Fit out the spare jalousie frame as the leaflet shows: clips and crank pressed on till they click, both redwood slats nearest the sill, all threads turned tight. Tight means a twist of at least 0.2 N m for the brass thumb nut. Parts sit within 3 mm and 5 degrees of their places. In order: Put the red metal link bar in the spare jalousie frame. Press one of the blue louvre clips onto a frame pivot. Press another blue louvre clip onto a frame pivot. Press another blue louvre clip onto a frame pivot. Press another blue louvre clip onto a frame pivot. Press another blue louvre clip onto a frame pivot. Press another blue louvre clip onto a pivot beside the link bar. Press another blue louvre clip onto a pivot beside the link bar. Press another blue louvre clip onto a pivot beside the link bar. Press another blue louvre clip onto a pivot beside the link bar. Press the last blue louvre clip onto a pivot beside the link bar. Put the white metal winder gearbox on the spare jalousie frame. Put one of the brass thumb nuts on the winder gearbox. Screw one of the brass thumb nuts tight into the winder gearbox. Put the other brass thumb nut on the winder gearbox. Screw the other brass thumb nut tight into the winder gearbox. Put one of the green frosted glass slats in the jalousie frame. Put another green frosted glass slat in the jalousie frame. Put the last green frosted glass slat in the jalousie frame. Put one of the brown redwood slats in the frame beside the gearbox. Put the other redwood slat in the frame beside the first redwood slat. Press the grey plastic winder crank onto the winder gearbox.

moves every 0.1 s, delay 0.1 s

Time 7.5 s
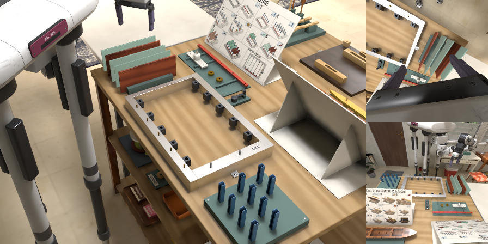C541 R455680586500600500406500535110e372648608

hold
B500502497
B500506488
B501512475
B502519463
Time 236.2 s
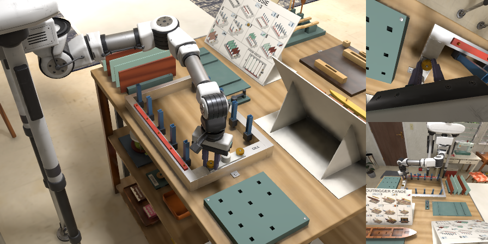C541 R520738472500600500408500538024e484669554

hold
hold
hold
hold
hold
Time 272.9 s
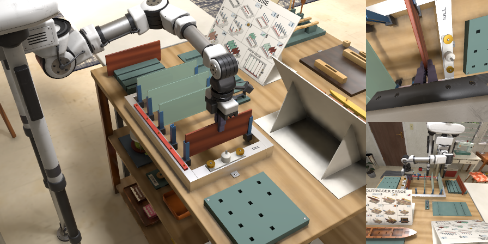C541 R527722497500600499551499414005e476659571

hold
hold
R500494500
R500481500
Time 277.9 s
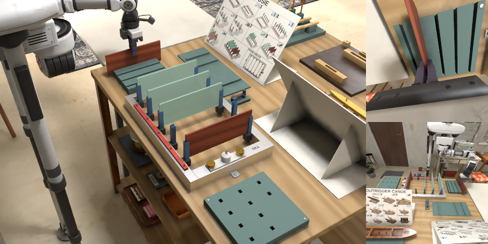C541 R444732625500600500551500414005e356676613

R501463500
R503454497
R508449488
R514449477
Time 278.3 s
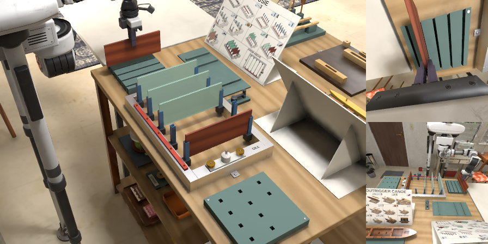C541 R445718625500600500551500414005e357669613

R522460465
R528472455
R532483450
R533489448e540485508
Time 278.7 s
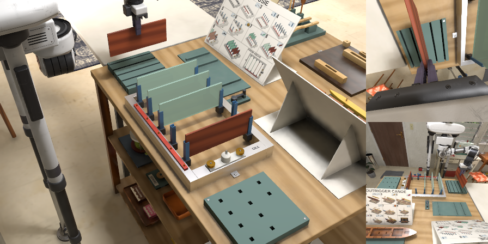C541 R454701611500600500551500414005e366657615

R533491447
R533491446499500499500
R533491447
R533491447
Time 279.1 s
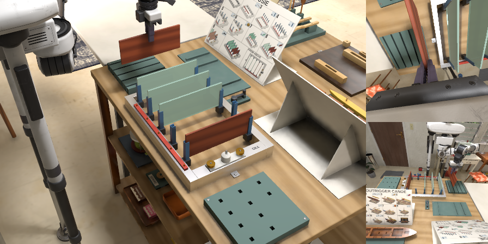C541 R468696589500600500551500414005e384650617

R533491447e556487494
R533491447e562499494
R533491447e561497489
R534491447e561498484
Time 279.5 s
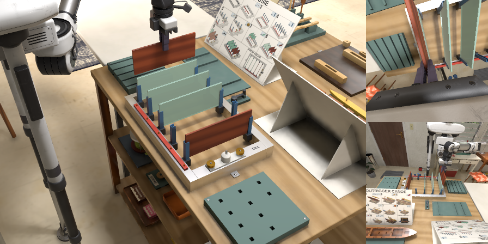C541 R483692567500600500551500414005e408645615

R533491447e562501479
R533492447e558498473
R533492447e553492467
R533492447e555502465
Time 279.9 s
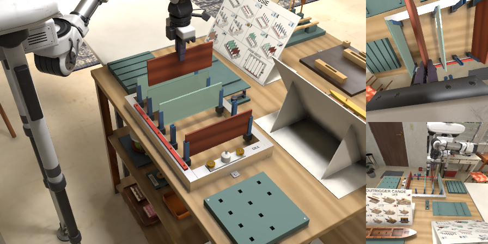C541 R497689545500600499551500414005e434644607

R533496447e553508464
R531506450
R524521461
R516533474
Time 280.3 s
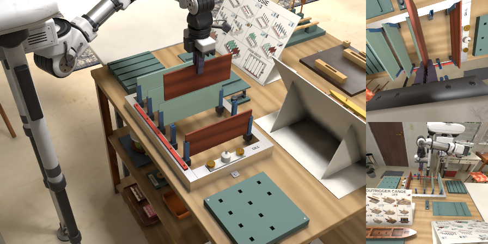C541 R511688523499600499551500414005e456645591

R508533488
R503526497
R500516500
R500508501
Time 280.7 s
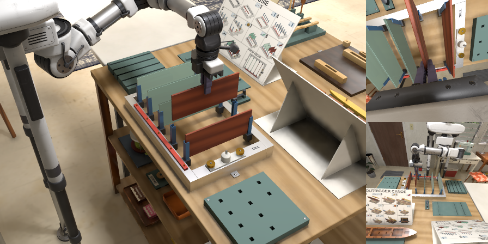C541 R516700515500600499551499414005e462649587

hold
hold
hold
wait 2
R499502499
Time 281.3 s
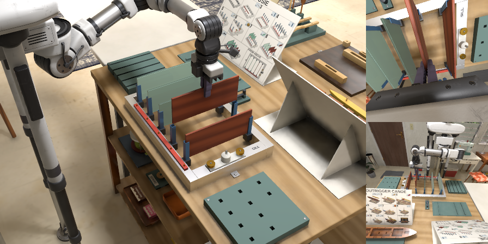C541 R516702516500600499551499414005e462650587

R498504498
R499507499
R500508500
R500512500
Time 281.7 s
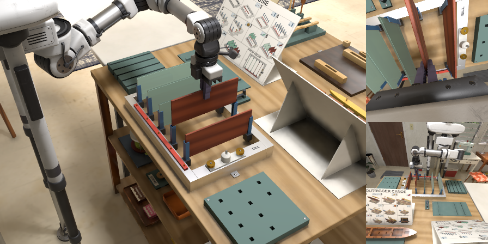C541 R516704515500600499551499414005e462651588

R500515500
R500519500
R500522500
R499523499
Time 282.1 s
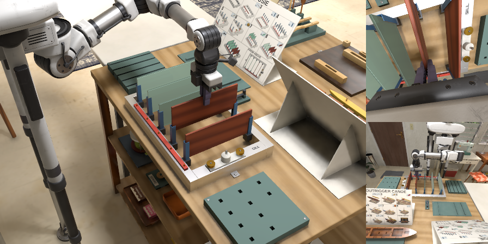C541 R516711515500600499552499414005e463653588

R500522500
R500517500
R500513500
R500509500
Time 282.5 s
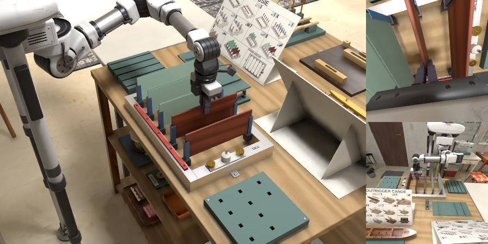C541 R516720515500600499551499414005e464657589

R500506500
R500503500
hold
R500501500
hold
R500501500500500500511
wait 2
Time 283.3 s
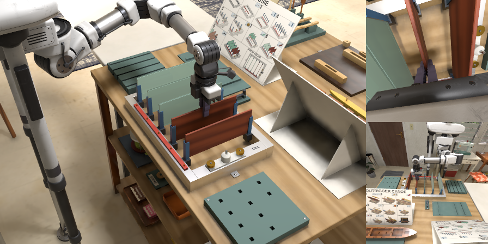C541 R516722515500600499551499414005e464659589

hold
hold
hold
R500498500
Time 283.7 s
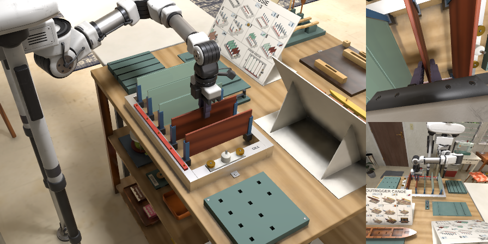C541 R516722515500600499551499414016e464659589

R500486500
R500471500e498489498
R501456501e496483497
R503451505501500500506e495480497
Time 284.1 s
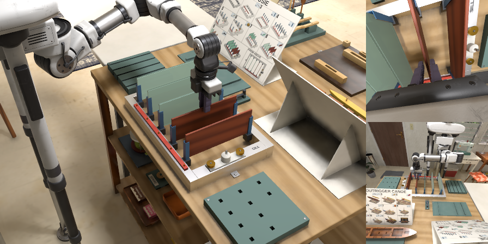C541 R516714515500600499551499414016e464656589

R512464520
R522485536500500500513
R529506547
R530518550500500501507
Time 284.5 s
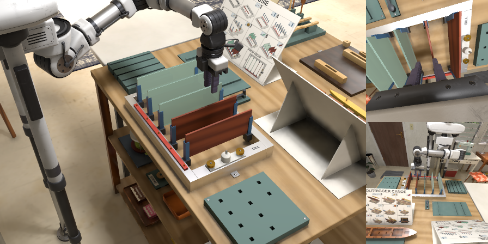C541 R522702526500600499551499414029e461651590

R530522550
R530522550501500500507
R530522550
R530524549500500499506
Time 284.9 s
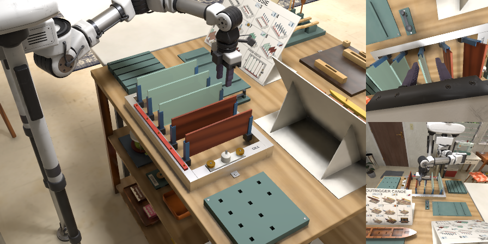C541 R534711547499600500551500414043e459657594

R529528547
R526533542
R517540527
R509543513
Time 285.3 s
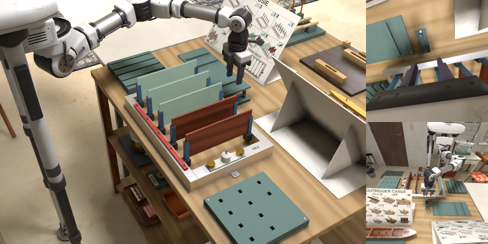C541 R545723566500600499551500414049e460665596

R503537504
R501527500
R500516499
R500508499
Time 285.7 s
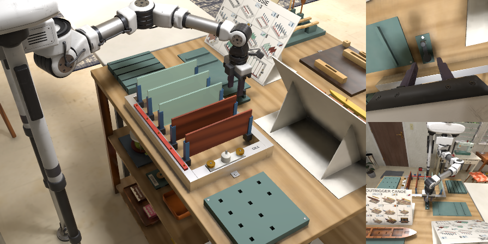C541 R546737568500600500551500414049e461673596

R500502500
hold
R500500500
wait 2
R500510500500499500497
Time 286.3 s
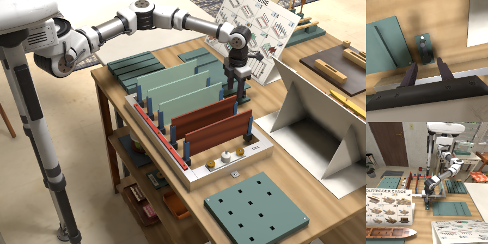C541 R546738568500600500551500414049e461674596

R500520500500499500489
R500523500
R500518499
R500510499
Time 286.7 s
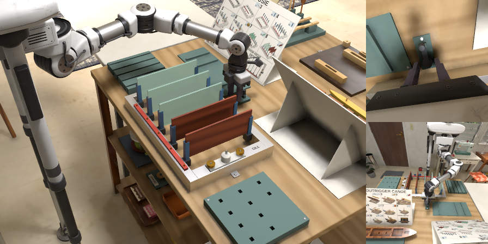C541 R546746568500600500552500415038e461677596

R500504500
hold
R500500500500500500462
hold
hold
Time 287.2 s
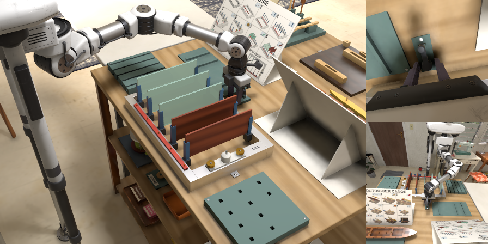C541 R546747568500600500552500415038e461678596

hold
hold
hold
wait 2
R500486500
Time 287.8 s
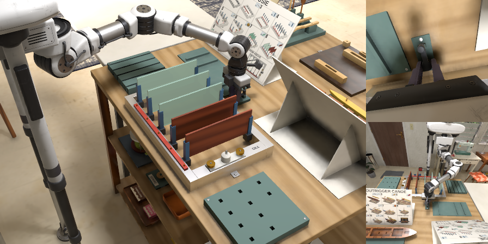C541 R546747568500600500552500415023e461678596

R500470500
R500453500
R499443497500502500500
R498440487500507500500
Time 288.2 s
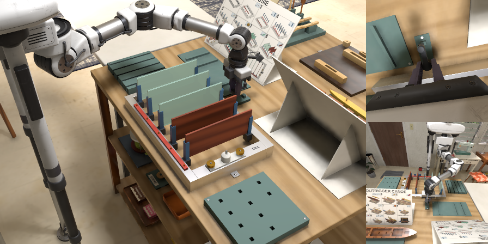C541 R546736568500600500552499415023e461672596

R495445474500514501500
R493458458500522501500e507483487
R491471446500527500500
R489482440500530500500
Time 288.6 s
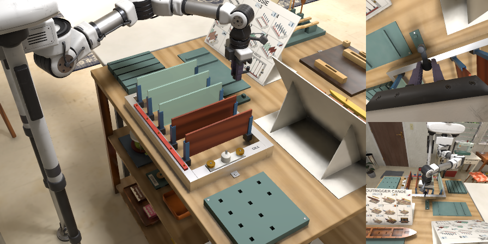C541 R544714557500600500535500406023e462662592

R488488437500532500500
R488492436500533500500
R488493436500533500500
R488492436500533501500
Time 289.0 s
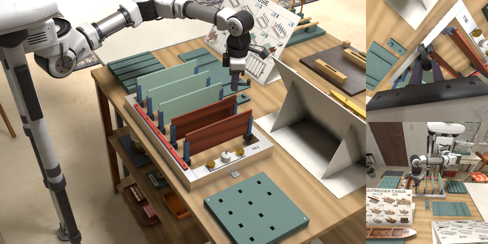C541 R540708531500600500489500401023e468659584

R489491436500533501500
R489492436500532500500
R488495437499532500500
R489507440499531500500
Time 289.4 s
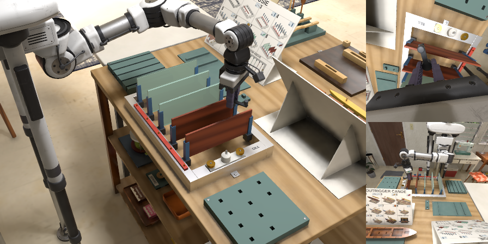C541 R536704504500600501444500417023e476658569

R490522446500528500500
R493537462500519500500
R496544478499511500500
R498539491
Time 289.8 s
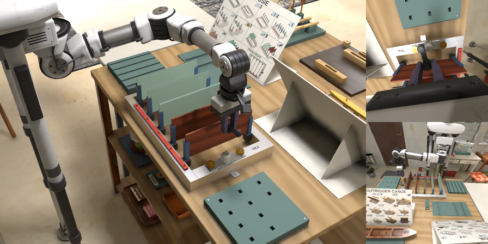C541 R532712482500600501417500445023e482662555

R499528497
R500516500500500500500
R500508501
hold
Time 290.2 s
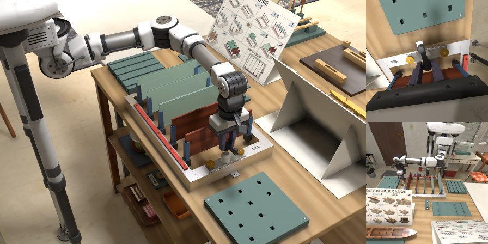C541 R532725479500600500414500448023e483669554

R500501500
hold
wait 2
R500501500
R500503500
